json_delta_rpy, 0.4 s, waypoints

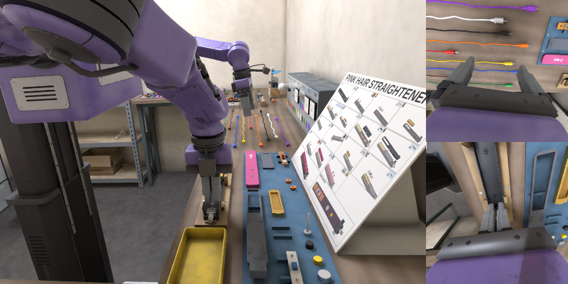R 355 -131 36, 0 0 -100, 100 -3 0, 8. L 456 386 121, 16 -2 -99, -15 -99 0, 94. Base. Camera 423 -661 348, -10 94 -32, 99 9 -7

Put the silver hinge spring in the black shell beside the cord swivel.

{"right": {"position": {"x": 2.1, "y": -4.7, "z": 25.4}, "grip": 0.25}, "left": {"position": {"x": 7.4, "y": -17.8, "z": -2.9}, "rotation": {"roll": 1.0, "pitch": 1.0, "yaw": -13.4}}}
